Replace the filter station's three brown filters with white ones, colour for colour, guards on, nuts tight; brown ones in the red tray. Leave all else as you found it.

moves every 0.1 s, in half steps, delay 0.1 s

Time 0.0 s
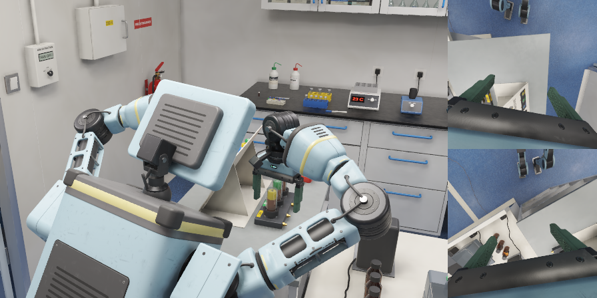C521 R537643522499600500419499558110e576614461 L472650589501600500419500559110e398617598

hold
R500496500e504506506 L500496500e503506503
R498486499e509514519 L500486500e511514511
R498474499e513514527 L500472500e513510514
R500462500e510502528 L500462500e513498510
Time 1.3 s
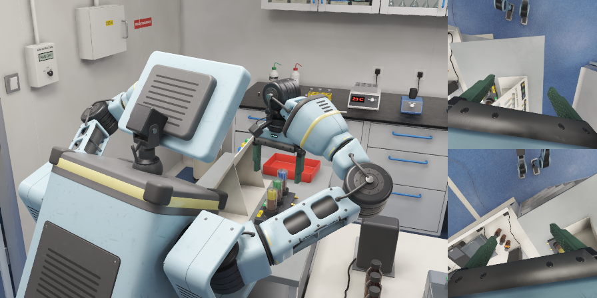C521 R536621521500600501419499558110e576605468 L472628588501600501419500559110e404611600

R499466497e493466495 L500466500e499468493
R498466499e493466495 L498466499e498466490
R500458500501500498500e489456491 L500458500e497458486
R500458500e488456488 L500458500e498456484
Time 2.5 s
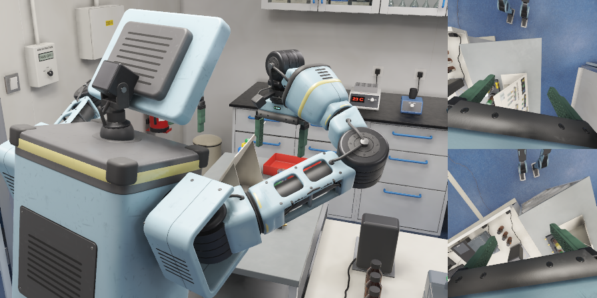C521 R537605522499600500419500558110e570585463 L472612589500600499419501559110e403592592

hold
R499496497
B499501498
B498503495
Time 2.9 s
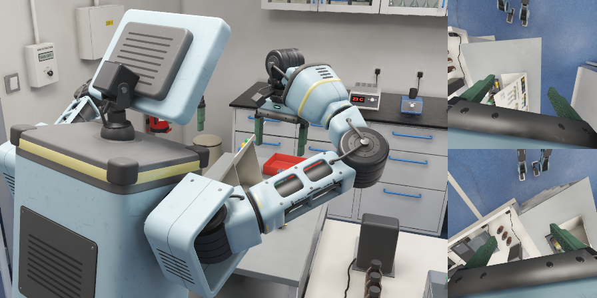C521 R537604522499600500419499558110e570585462 L472611589501600500419500559110e403591592

B496506491
B495509486
B493512482
B491514479
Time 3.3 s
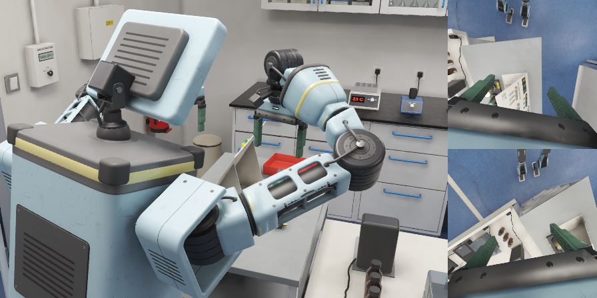C521 R534604518499600500421499562110e565585457 L473611588500600500422500562110e403591594

B490517475
L498498499 B489519471
B487521468
B486524464
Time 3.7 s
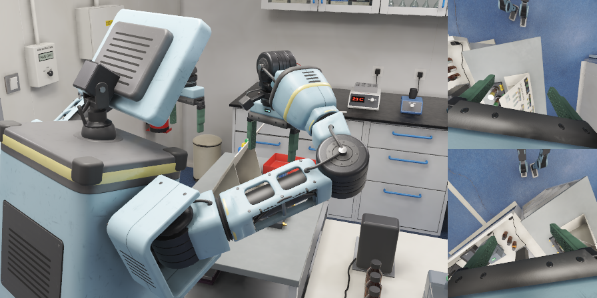C521 R529604512499600500426499567110e557585451 L473611586500600500426500568110e404591596

B485526461
B484528457
B483530455
B482532452
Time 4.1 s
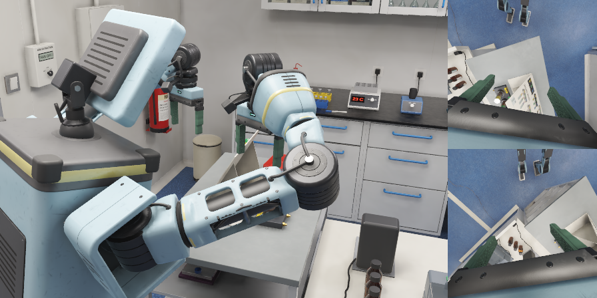C521 R520604503499600501435499576110e541585439 L473611583500600500435500576110e406591601

B480533450
B480535448
B479537445
B479537444
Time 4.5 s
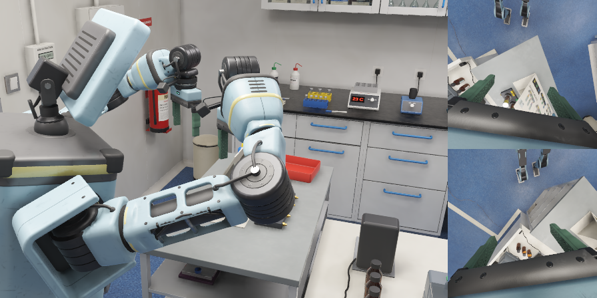C521 R507604492499600501447499585110e518585426 L473611579501600500448500585110e410591608

B479538443
B478539441
B478540440
B477540440
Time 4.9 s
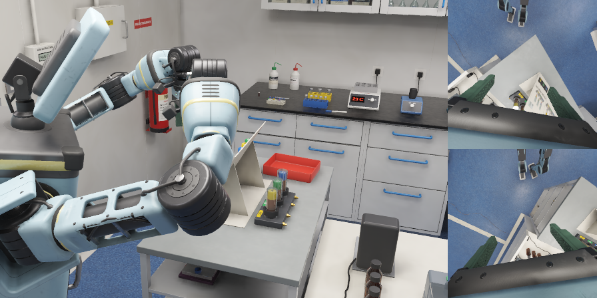C521 R490604483499600501463499593110e490585416 L473611575500600500464500593110e415591614

B477541439
B477541439
B477541439
B477541439
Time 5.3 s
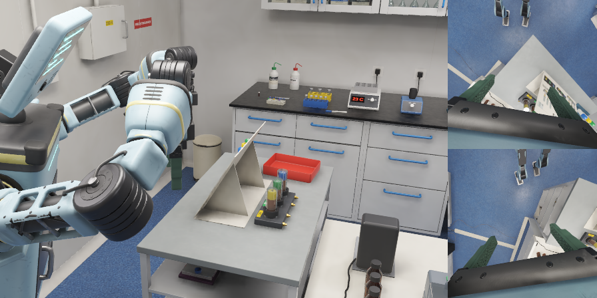C521 R471604477500600501481499598110e459585412 L471611570501600500482500598110e422591620

B478540440
B478540441
B478538442
B479537443
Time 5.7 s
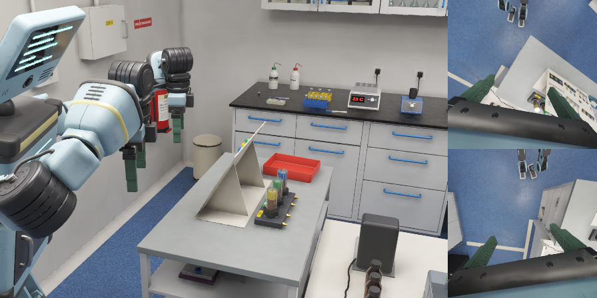C521 R452604475500600501500499600110e427585413 L468611567500600500501500600110e429591624

B480536446
B480536447
B481534449
B481532452
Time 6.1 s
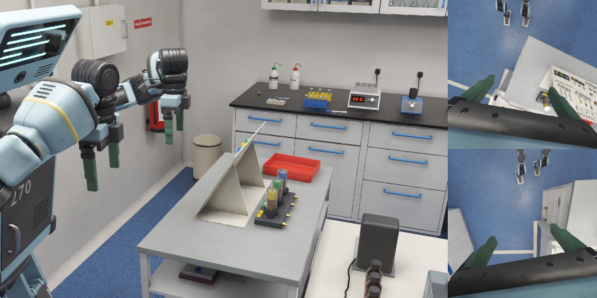C521 R432604476500600501518499598110e393585421 L466611563500600500519500598110e439591627

B482530455
B484528457
B485526460
B486524464
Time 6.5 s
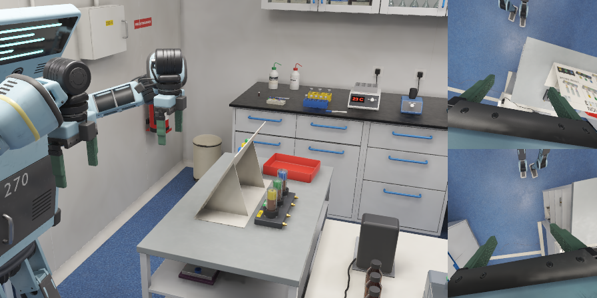C521 R420603479500600501530499595110e377585427 L463611561501600500531500595110e444591628

B487522467
B488520470
B490517474
B491514478
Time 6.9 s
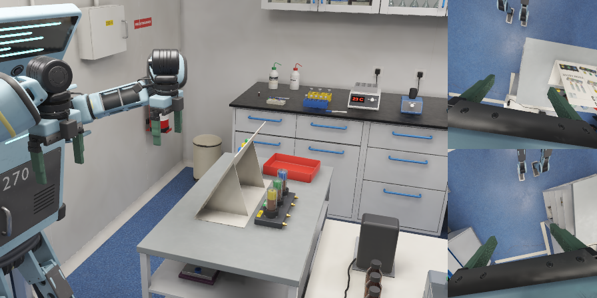C521 R409603483500600501540499592110e359585437 L461611560500600499540500591110e450591628

B493512482
B494509486
B496507490
B498504494
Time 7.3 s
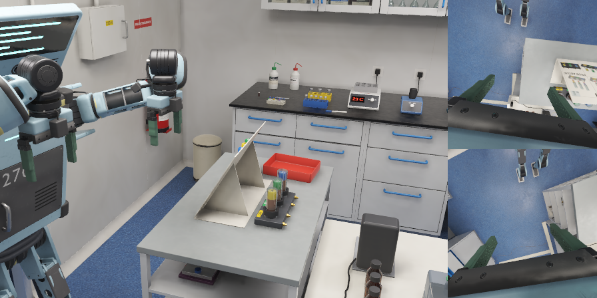C521 R405604485500600501544499590110e353585441 L460611560500600499544500590110e451591628

hold
B499501499
B498503497
B497506495
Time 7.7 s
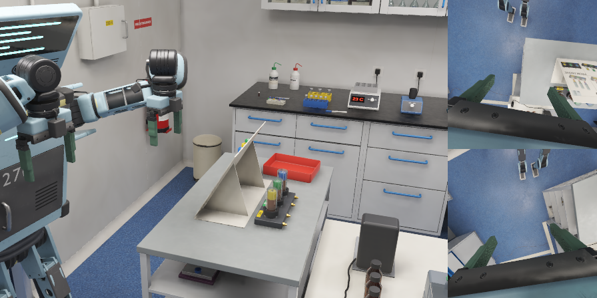C521 R404604485500600501545499590110e351585443 L460611559500600500545500589110e452591628

B496508494
B495510493
B494513491
B493515490
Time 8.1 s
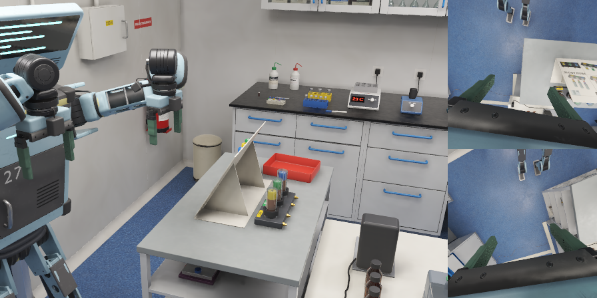C521 R403604488500600501546499589110e348585447 L460611561500600500547500588110e453591631

B492517488
B491518486
B490520485
B490522484
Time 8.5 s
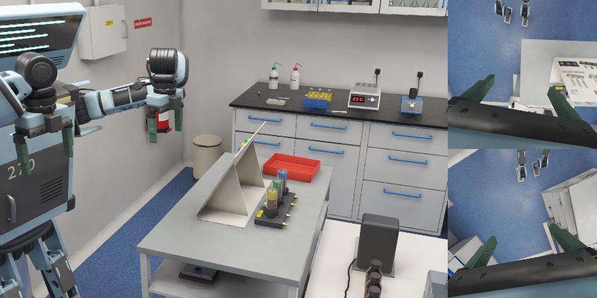C521 R400604494500600501550499587110e345585453 L460611565500600499550500586110e455591634

B489524483
B488526481
B487528480
B486530479
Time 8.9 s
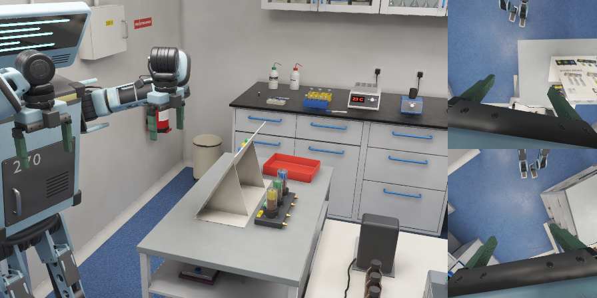C521 R396604503500600501554499584110e339585465 L460611570500600500555500584110e459591639

B486531478
B486532476
B485534475
B484534475
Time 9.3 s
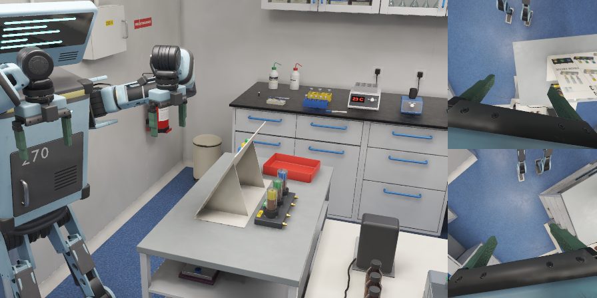C521 R392604514500600501560499580110e333585480 L460611577500600499561500579110e464591646

B483535474
B483537473
B483538473
B482539472
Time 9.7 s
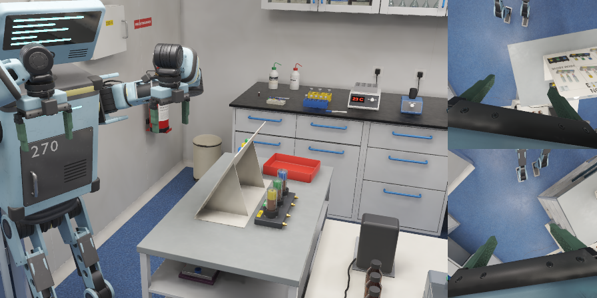C521 R388604528501600501566499575110e326585498 L461611585500600499567500574110e471591653

B482539472
B482540471
B482540471
B482541470
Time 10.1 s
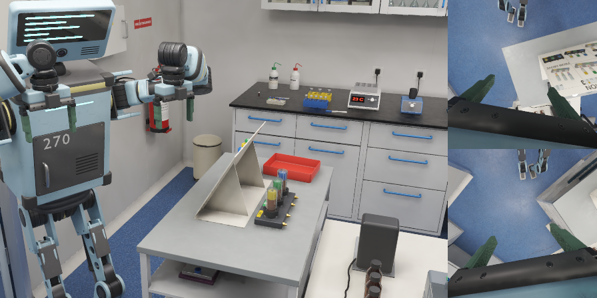C521 R385604543501600501573499569110e321585518 L463611593500600499573500568110e478591660

B482541471
B481540471
B481540471
B482540470
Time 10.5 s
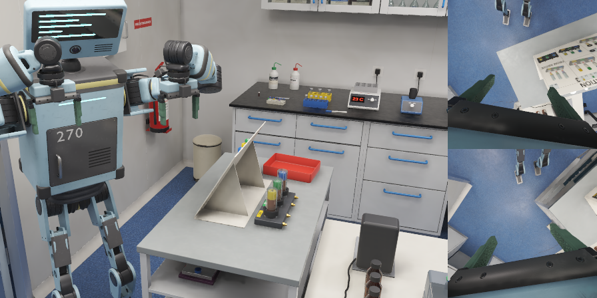C521 R384604558501600501578499562110e318585540 L466611602500600499579500561110e487591667

B482540471
B482540471
B482539472
B483538473
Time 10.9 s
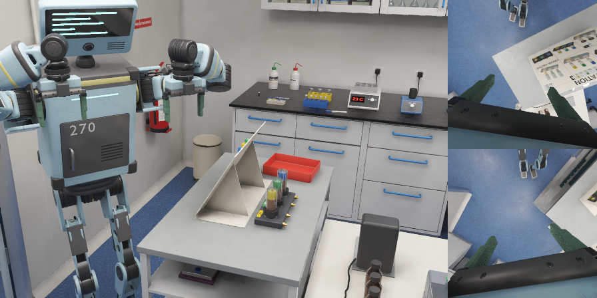C521 R384604574501600501584499555110e316585561 L470611610500600499584500554110e496591672

B483537473
B484536474
B484535475
B484534475
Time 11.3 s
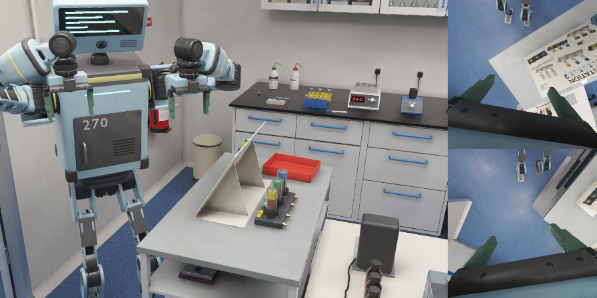C521 R385604589501600501588499547110e317585586 L474611617500600499589500546110e507591678

B485533476
B486531477
B486530478
B487528480
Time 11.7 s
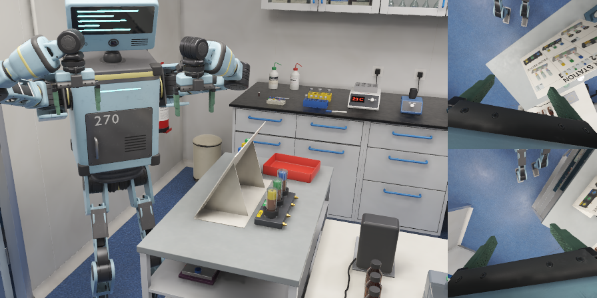C521 R387603600501600501591499541110e318585599 L477611623500600499591500540110e513591680

B488526482
B488524482
B489523483
B491521485
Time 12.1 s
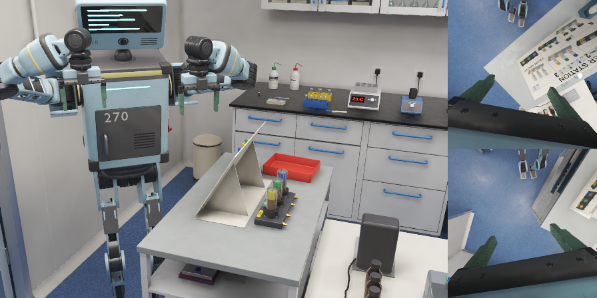C521 R389604610501600501593499536110e321585613 L480611627500600499594500535110e520591683

B491519486
B492517488
B493515489
B494512491
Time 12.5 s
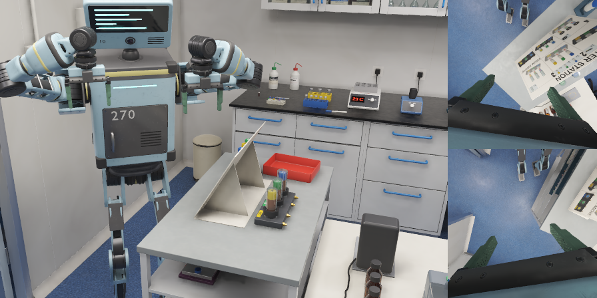C521 R391604617501600501595499532110e323585623 L483611630500600499595500531110e525591684

B495510492
B496508494
B497506496
B498504497
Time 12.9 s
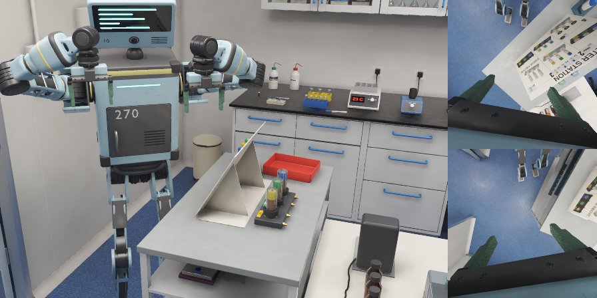C521 R392604621501600501595499530110e325585630 L484611632500600499596500529110e528591685

hold
hold
hold
L521500487500492500496e504486510
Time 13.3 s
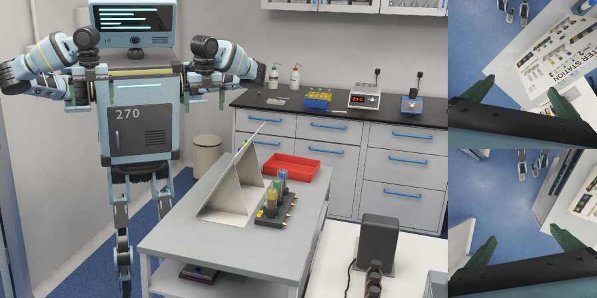C521 R392604621501600501596499530110e325585630 L484611632500600499596500529110e529591685

L547500476500484500488e507470520
L571500465500478500500e507462525
L586502456500472500492e500460520
L593502448500468500500e492462510
